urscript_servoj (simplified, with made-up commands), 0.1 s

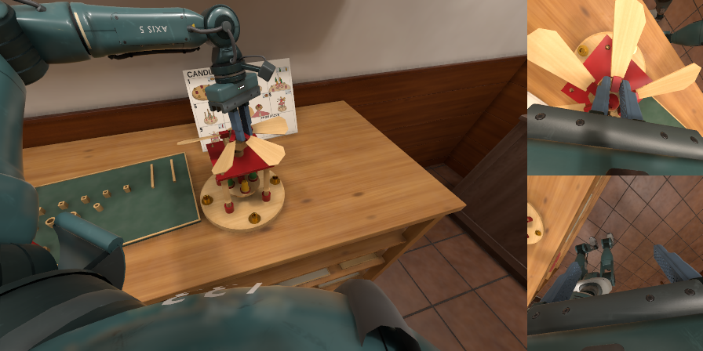R joints -16 142 43 83 -40 107 -152, 387 -286 535, 0 0 -100, 0 -100 0, 110. L joints 114 50 -112 93 -63 82 -68, 475 238 261, -7 -20 -98, -96 27 2, 16. Torso joints 444. Base. Head 23 46. Camera 104 31 553, 64 27 -72, 39 -92 0
right: servoj([-0.2743, 2.4806, 0.7481, 1.4431, -0.7036, 1.8738, -2.6451])
right: rq_move(0)
left: servoj([1.9934, 0.8783, -1.9594, 1.6269, -1.1009, 1.4313, -1.1799])
left: rq_move(218)
set_torso([0.444])
set_base([0.000, 0.000, 0.0000])
set_head([0.3984, 0.8009])

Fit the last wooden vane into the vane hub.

left: servoj([2.0031, 0.8783, -1.9523, 1.6193, -1.0942, 1.4483, -1.1823])
set_head([0.3955, 0.7994])
